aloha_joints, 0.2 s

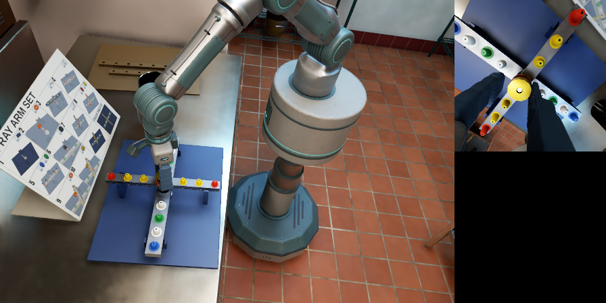R joints -48 46 82 0 52 -160, 457 481 1007, 0 0 -100, 48 -88 0, 47. Torso joints 280. Base. Camera 262 1022 1777, 3 -65 -76, -98 -15 10
[-0.845, 0.806, 1.432, 0.000, 0.901, -2.798, 0.53, 0.280, 0.000, 0.000, 0.000]

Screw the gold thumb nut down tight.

[-0.844, 0.807, 1.430, 0.001, 0.903, -2.797, 0.26, 0.280, 0.000, 0.000, 0.000]
